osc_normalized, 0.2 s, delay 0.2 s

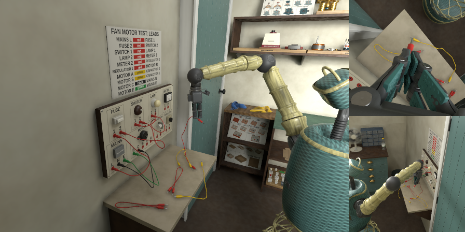R 667 -226 1090, -11 -1 -99, -23 97 1, 2. Base. Camera 617 921 1500, 15 -93 -34, -99 -17 2

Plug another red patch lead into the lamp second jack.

[-0.017, -0.027, 0.313, -0.001, -0.030, 0.105, 1.00, 0.000, 0.000, 0.000]
